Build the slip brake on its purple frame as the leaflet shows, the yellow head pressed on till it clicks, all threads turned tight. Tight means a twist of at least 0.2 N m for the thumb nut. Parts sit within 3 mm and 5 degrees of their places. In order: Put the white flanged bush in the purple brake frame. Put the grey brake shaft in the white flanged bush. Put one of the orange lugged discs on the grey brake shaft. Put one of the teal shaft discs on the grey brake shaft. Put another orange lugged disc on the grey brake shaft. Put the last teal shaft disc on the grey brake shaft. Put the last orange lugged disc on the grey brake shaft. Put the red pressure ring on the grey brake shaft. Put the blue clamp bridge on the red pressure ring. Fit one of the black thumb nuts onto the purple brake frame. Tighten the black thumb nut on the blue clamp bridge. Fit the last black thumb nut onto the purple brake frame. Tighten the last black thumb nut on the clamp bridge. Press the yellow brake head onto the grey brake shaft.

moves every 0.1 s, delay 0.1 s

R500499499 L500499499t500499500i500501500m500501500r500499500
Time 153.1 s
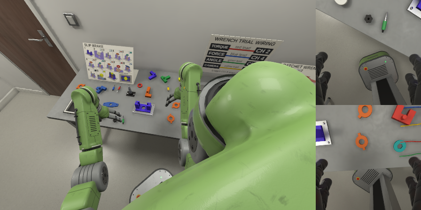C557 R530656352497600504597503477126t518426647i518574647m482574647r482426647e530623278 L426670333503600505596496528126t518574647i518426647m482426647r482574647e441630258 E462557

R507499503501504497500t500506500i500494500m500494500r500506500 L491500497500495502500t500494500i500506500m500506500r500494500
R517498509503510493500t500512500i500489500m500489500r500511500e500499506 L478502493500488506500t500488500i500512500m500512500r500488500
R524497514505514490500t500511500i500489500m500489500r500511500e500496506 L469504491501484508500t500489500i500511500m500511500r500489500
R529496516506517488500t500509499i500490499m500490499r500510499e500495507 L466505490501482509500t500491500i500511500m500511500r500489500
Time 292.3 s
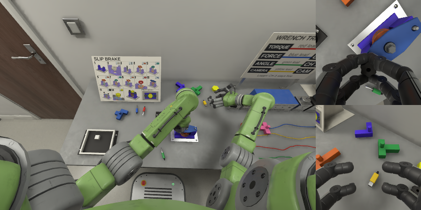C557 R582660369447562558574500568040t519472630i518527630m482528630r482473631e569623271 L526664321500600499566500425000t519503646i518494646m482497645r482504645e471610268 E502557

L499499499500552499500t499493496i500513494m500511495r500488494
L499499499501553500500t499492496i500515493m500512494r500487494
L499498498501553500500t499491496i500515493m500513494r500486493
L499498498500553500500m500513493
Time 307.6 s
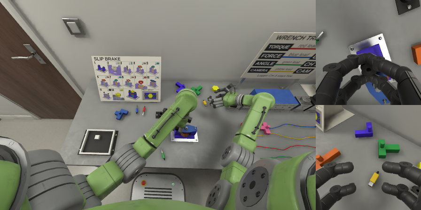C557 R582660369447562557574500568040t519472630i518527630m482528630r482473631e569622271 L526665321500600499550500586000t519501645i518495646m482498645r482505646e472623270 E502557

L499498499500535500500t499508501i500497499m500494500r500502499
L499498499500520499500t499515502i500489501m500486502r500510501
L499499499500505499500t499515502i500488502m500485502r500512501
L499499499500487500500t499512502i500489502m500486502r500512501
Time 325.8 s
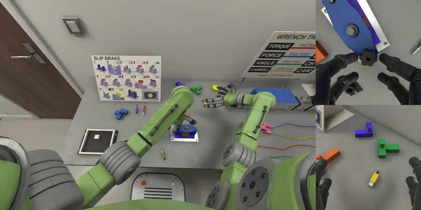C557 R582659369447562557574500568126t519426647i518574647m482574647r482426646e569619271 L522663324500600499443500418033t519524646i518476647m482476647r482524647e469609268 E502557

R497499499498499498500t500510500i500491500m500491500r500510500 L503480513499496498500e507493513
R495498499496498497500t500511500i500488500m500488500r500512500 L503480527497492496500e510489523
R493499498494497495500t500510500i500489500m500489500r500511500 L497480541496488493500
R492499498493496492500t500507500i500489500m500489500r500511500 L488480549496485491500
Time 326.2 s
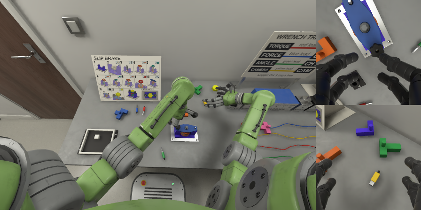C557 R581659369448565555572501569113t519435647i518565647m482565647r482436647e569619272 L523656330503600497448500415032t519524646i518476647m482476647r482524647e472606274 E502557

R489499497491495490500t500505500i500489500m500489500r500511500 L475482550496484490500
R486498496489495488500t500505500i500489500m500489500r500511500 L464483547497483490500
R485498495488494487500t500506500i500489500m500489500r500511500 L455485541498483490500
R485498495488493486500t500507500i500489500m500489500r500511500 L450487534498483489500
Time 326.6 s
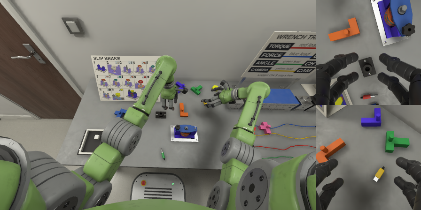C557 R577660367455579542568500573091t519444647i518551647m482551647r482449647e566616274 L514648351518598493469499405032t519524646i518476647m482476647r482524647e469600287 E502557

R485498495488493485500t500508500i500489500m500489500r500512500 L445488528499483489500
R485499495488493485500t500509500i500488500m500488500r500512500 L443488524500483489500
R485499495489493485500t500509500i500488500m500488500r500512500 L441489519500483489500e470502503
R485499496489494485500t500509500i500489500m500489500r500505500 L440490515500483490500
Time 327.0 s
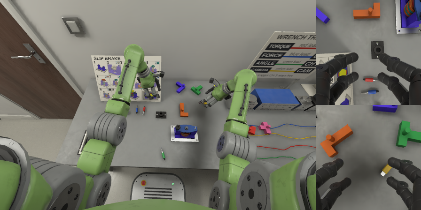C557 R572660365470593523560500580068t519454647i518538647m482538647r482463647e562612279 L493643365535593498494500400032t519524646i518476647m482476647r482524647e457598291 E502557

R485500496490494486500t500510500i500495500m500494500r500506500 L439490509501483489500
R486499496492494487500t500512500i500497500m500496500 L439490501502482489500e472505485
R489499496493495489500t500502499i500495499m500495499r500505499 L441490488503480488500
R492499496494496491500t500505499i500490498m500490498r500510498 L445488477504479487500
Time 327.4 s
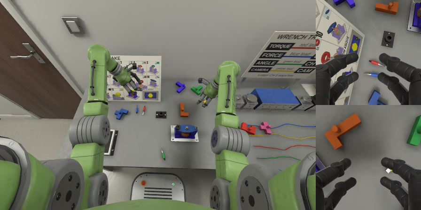C557 R566660363489599507552500585046t519467647i518528647m482528647r482471647e557608283 L467638369550586510520499402032t519524646i518476647m482476647r482524647e445599287 E502557

R494499497496497493500t500502500i500499500m500500499r500501500 L451487471505478487500
R496500498498498495500t500506499i500497499m500498499r500503499 L456487473506478488500
R499500499t500503500i500505501m500505501r500496501 L461489484507480489500
L466492496506483490500
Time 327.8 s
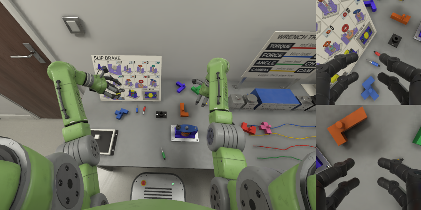C557 R564660362500600500548500588036t519471647i518523646m482523646r482476646e554607286 L445632360558574535551500414032t519524646i518476647m482476647r482524647e439605270 E502557

R500500500 L474495503504487493500
L482496504503491496500
L491497502
L498498500501499500500
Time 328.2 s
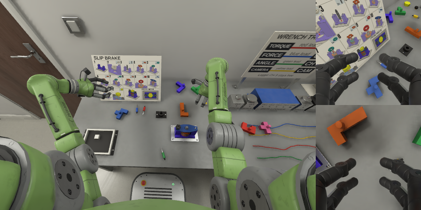C557 R564660362500600500548500588038t519473646i518527647m482527647r482474647e554607286 L433629361557564551567499426032t519524646i518476647m482476647r482524647e438607265 E502557

Le497527506
Le497527506
hold
Le496527506
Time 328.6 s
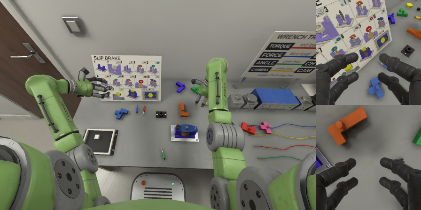C557 R564660362500600500548500588038t519473647i518527647m482527647r482474647e554607286 L432629361557564552568500427032t519524646i518476647m482476647r482524647e437608266 E502557

L502500499
R501500499
Le497527506
Le496527506
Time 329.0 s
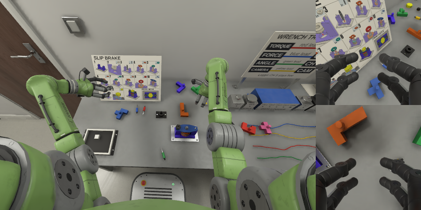C557 R564660362500600500548500588038t519473647i518527647m482527647r482474647e554607286 L433629361557564552568500427032t519524646i518476647m482476647r482524647e438608265 E502557

Le496527506
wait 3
B502497500
B507487500
B513475500
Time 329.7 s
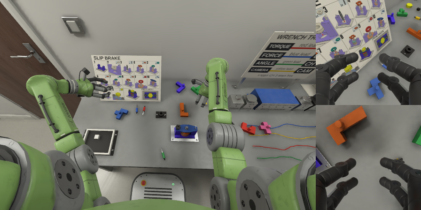C557 R564660362500600500548500588038t519473647i518527647m482527647r482474647e555607286 L433629362557563552568500427032t519524646i518476647m482476647r482524647e438608266 E502557

L506499501 B519463501
B524455501
B528448501
B529446500
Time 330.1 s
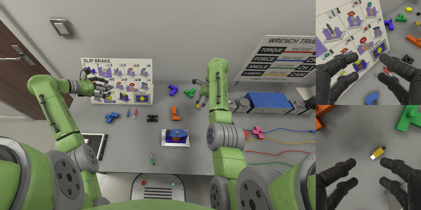C557 R565660363500600500548500587038t519473647i518527647m482527647r482474647e552607286 L434629362557564552568500427032t519524646i518476647m482476647r482524647e436608264 E502557

B528447500
B525452501
B522458501
B517467500
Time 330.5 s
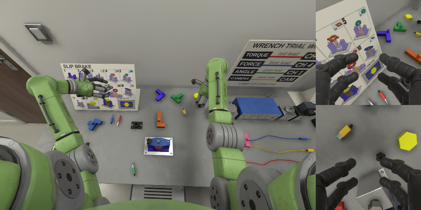C557 R563661362500600500548500588038t519473647i518527647m482527647r482474647e551607284 L432629361556564552568500427032t519524646i518476647m482476647r482524647e434608263 E502557

B511479500
R497498498
R496497498500500499500
hold
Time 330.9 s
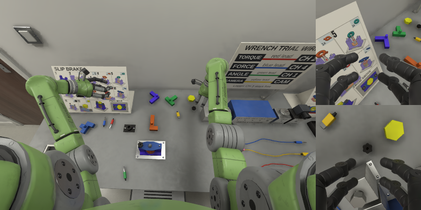C557 R563661361500600500548501588038t519473647i518527647m482527647r482474647e552607285 L432629361556564552568500427032t519524646i518476647m482476647r482524647e435608264 E502557

R498498498
hold
hold
hold
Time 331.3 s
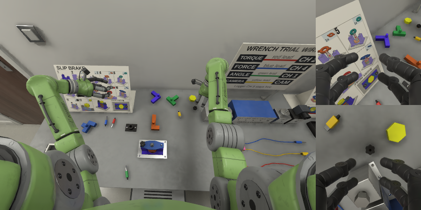C557 R564660362501600500548500588038t519473647i518527647m482527647r482474647e555607287 L433629361557564552568500427032t519524646i518476647m482476647r482524647e438608266 E502557

hold
hold
hold
R500505498 Le500494499
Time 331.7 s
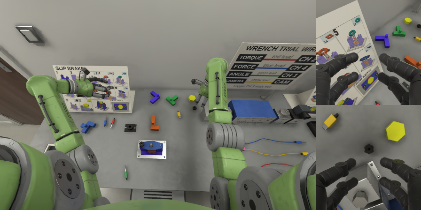C557 R564660362500600500548500588038t519473647i518527647m482527647r482474647e554607286 L433629361557564552568500427032t519524646i518476647m482476647r482524647e438608265 E502557

R502513499
R503520498
R503524497
R502520498501500500500
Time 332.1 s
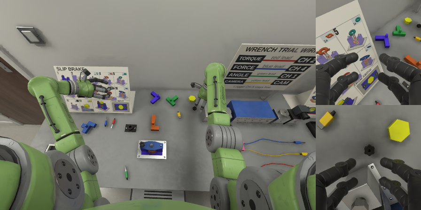C557 R565668362500600499548501588038t519473647i518527647m482527647r482474647e554610286 L433630361557564552568500427032t519524646i518476647m482476647r482524647e438607265 E502557

R502514498
R501507498
hold
hold
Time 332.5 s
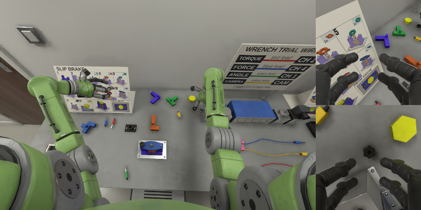C557 R565673361500600500548500587038t519473647i518527647m482527647r482474647e554613285 L433630361557564552568500427032t519524646i518476647m482476647r482524647e438607265 E502557

R499506501
R498514503
R498520502501500501500
R498522501
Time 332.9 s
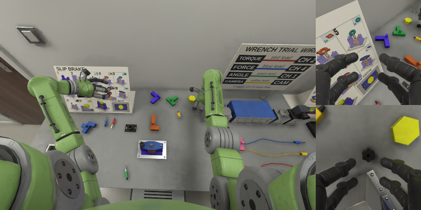C557 R565677363500600500548500587038t519473647i518527647m482527647r482474647e554614286 L433630361557564552568500427032t519524646i518476647m482476647r482524647e438607265 E502557

R500519499
R500513499
R500507499
R500502499500500500500
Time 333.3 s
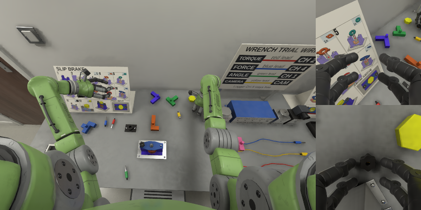C557 R565685363500600500548500587038t519473647i518527647m482527647r482474647e554617286 L433630361557564552568500427032t519524646i518476647m482476647r482524647e438607265 E502557

hold
Rt500503500i500497500m500497500r500503500
Rt500508500i500491500m500492500r500509500
Rt500501500i500497500m500498500r500503500
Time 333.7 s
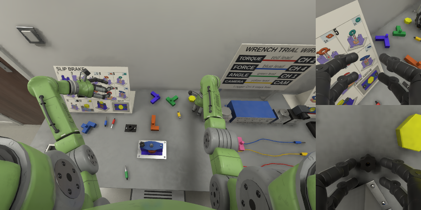C557 R565685363500600500548500587035t519475647i518525647m482525647r482475647e554617286 L433630361557564552568500427032t519524646i518476647m482476647r482524647e438607265 E502557

Rt500505499i500492498m500492498r500508498
Rt500504500i500496500m500496500r500504500
Ri500496500m500496500r500504500
Rt500501500i500499500m500501500r500500501
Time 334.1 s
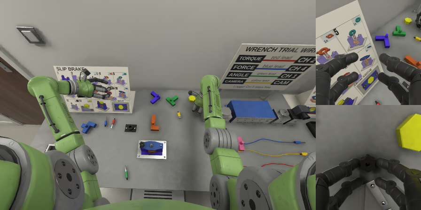C557 R565685363500600500548500587025t519480647i518520647m482518646r482482646e554617286 L433630361557564552568500427032t519524646i518476647m482476647r482524647e438607265 E502557

Rt500504498i500492497m500494498r500506498
Rt500509496i500485494m500488495r500512495
Rt500511496i500483494m500486495r500514494
Rr500509496
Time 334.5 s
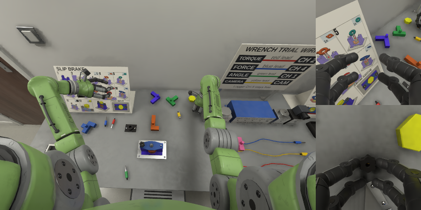C557 R565685363500600500548500587022t519480646i518519646m482510643r482491643e554617286 L433630361557564552568500427032t519524646i518476647m482476647r482524647e438607265 E502557

Rt500512496i500483494m500494498r500505498
hold
Rm500496499
hold
R500498499
R499491499
R498482498500498500500
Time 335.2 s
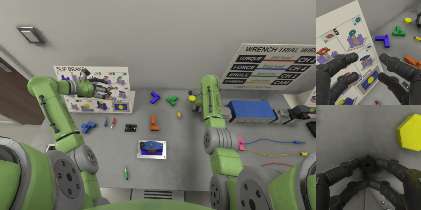C557 R564685362500600500548500587022t519481646i518518646m482506642r482494642e554617286 L433630361557564552568500427032t519524646i518476647m482476647r482524647e438607265 E502557

R492472495500495500500
R485466494500492500500
R475460500500488500500
R465458509500486500500
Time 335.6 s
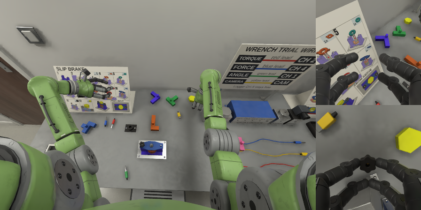C557 R560672361500600501540499591022t519481646i518518646m482506642r482494642e553614284 L433630361557564552568500427032t519524646i518476647m482476647r482524647e438607265 E502557

R459459518499486500500
R455463523499486500500
R452467523499487500500
R449470521500488501500
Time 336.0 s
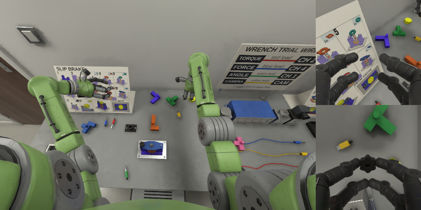C557 R541656370500600500520500598022t519481646i518518646m482506642r482494642e547604291 L433630361557564552568500427032t519524646i518476647m482476647r482524647e438607265 E502557

R447472515500489501500
R445474509501489500500e474481516
R443477500501490500500e473485510
R442481490500491501500e474489502
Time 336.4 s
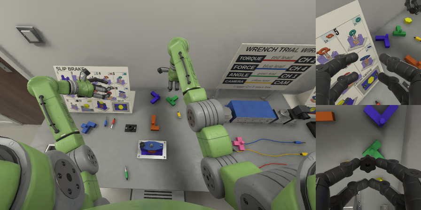C557 R518644376501600500503500600022t519481646i518518646m482506642r482494642e537594300 L433630361557564552568500427032t519524646i518476647m482476647r482524647e438607265 E502557

R444486479500491501500
R448490470500491501500
R453496460500492501500
R460501454500493500500
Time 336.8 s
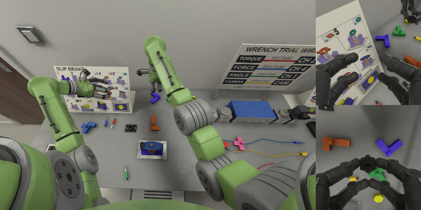C557 R494639366500600500490500599022t519481646i518518646m482506642r482494642e526591297 L433630361557564552568500427032t519524646i518476647m482476647r482524647e438607265 E502557

R470509448500493500500
R483516444499494501500
R499520442499494501500e513528459 Le500500501
R513521444499495500500e520537458 Le501500501
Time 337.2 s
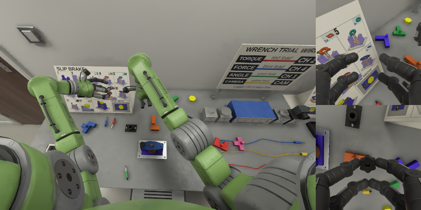C557 R483644344500600501480499598022t519481646i518518646m482506642r482494642e524595282 L433630361557564552568499427032t519524646i518476647m482476647r482524647e439607265 E502557

R524522445499496500500e525538458 Le500500501
R530520446498496500500e529532457 Le500500501
R533518448498496499500e531527457 Le500500501
R533517451499497499500e531519458
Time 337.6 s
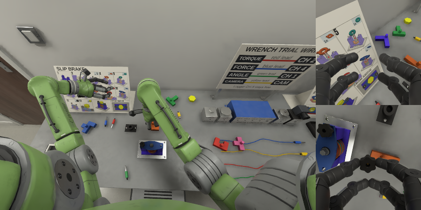C557 R492652320499600502473498596022t519481646i518518646m482506642r482494642e534611263 L433630361557564552568499427032t519524646i518476647m482476647r482524647e438607265 E502557

R529514459499498499500e528512463 Le500501500
R525511467498498499500e522506471
R522509472498498499500e519505475 Le500499500
R520508475
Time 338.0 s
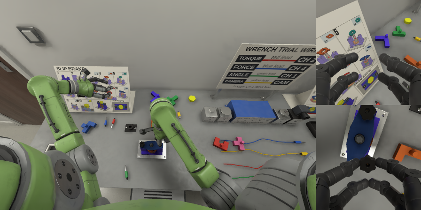C557 R503657304499600501470499595022t519481646i518518646m482506642r482494642e546618246 L433630362557564552568500427032t519524646i518476647m482476647r482524647e438607266 E502557

R513505484
hold
hold
hold
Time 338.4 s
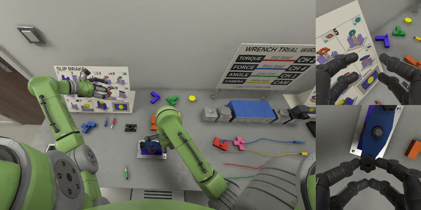C557 R507659299500600500469500595022t519481646i518518646m482506642r482494642e551619240 L433630362557564552568500427032t519524646i518476647m482476647r482524647e438607266 E502557

hold
hold
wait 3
R500503500500499500500
R499507500
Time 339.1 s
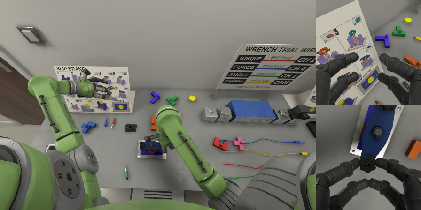C557 R507659299500600500469500595022t519481646i518518646m482506642r482494642e551619240 L433630362557564552568500427032t519524646i518476647m482476647r482524647e438607266 E502557

R499508499
R500506499
R501505499
R501504499501501501500
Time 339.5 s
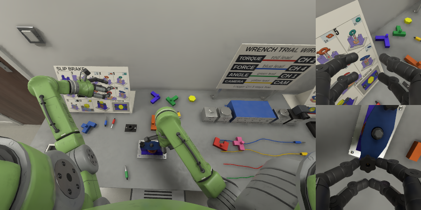C557 R507662299500600500468500595022t519481646i518518646m482506642r482494642e551621240 L433630362557564552568500427032t519524646i518476647m482476647r482524647e438607266 E502557

R501502498501508501500
R502501497500515500500
R502501496500518500500
R501501496500519500500
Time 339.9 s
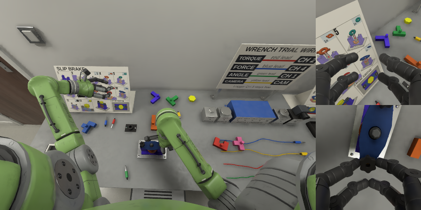C557 R507663299499600500479499598022t519481646i518518646m482506642r482494642e552621239 L433630362557564552568500427032t519524646i518476647m482476647r482524647e438607266 E502557

R501501496500519500500
R501501496500519500500
R501501496500519500500e501500499
R501501496500519500500e500503500
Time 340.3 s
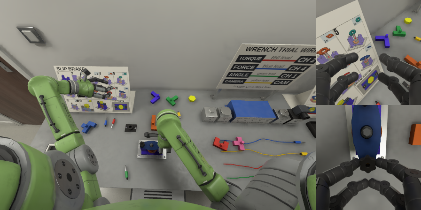C557 R507663298499600501507499600022t519481646i518518646m482506642r482494642e553619238 L433630362557564552568500427032t519524646i518476647m482476647r482524647e438607266 E502557

R501501496500519499500e501501500
R501501497499517499500t500509498i500487496m500497499r500504499e501498499
R501501497499511500500t500503499i500495499m500499500r500501500
R501501498t500499500i500501500m500501500r500499500
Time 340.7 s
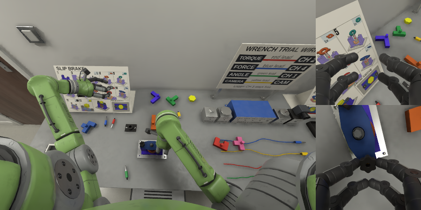C557 R507663297500600500533500594022t519481646i518518646m482507643r482494642e553619238 L433630362557564552568500427032t519524646i518476647m482476647r482524647e438607266 E502557

Ri500501500m500501500r500499500
Rt500498500i500501500m500502500r500498500
Rt500498500i500502500m500503500r500497500
Rt500495500i500505500m500508501r500492501
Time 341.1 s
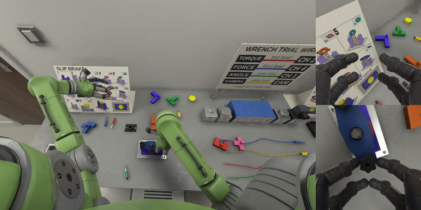C557 R507663296500600500537500593026t519479647i518521647m482508643r482492643e553618237 L433630362557564552568500427032t519524646i518476647m482476647r482524647e438608266 E502557

Ri500505500m500512503r500488503
Rt500498500i500503500m500512503r500488503
Rm500509502r500491502
R500499499t500501500
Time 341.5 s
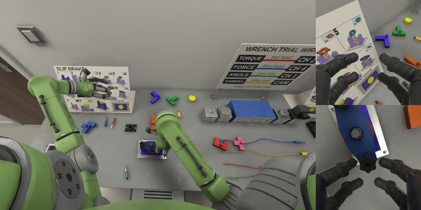C557 R507664296500600500537500593035t519474647i518525647m482519645r482481645e553618237 L433630362557564552568500427032t519524646i518476647m482476647r482524647e438608266 E502557

R496499501m500503501r500497501
R493498502
R492498502
R492499502501498500500t500503500i500497500m500497500r500503500
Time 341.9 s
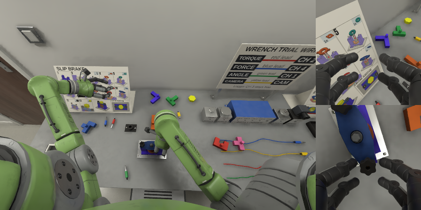C557 R505663297500600500537500593035t519475647i518525647m482524647r482476647e552618239 L433630362557564552568500427032t519524646i518476647m482476647r482524647e438608266 E502557

R495499501501487500500t500505500i500495500m500495500r500505500
R499499500500473500500t500505500i500495500m500495500r500505500
R501500499500460500500t500505500i500495500m500495500r500505500
R501499499500452500500t500501500i500499500m500499500r500501500e498512502 Le500499500
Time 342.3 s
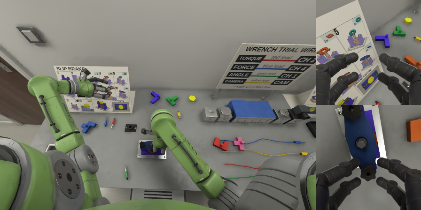C557 R503663298500600500517500599026t519480647i518521647m482520647r482480647e551619240 L433630362557564552568500427032t519524646i518476647m482476647r482524647e438608266 E502557

R501500499500449500500t500504499i500494498m500493498r500506498
R500500499500449500500t500502500i500498500m500498500r500502500e499505501
R500500499500448500500t500503499i500496499m500496499r500504499
R501499499500448500500t500506498i500491497m500491497r500509497e500499500 Le500501500
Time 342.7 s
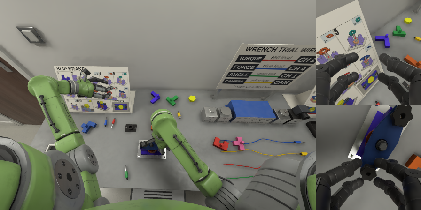C557 R503663298500600500446500584017t519484646i518517646m482515646r482484646e550623241 L433630362557564552568500427032t519524646i518476647m482476647r482524647e438607266 E502557

R501499499500448500500t500500501i500500501m500501501r500499501e500498500
R501500499500448499500t500498501e500499500
R500500499501448500500e500501500
R500499499500447500500e500500500
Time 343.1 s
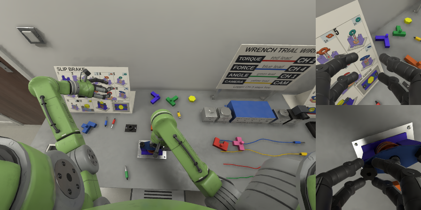C557 R503664298500600500402500522014t519485646i518515646m482514646r482486646e550624241 L433631362557564552568500427032t519524646i518476647m482476647r482524647e438608266 E502557

R501500499500448500500i500501500m500501500r500499500e500500500
R501500499500448500500
R501500499501448500500e500500500 Le500501500
R500499499501448500500
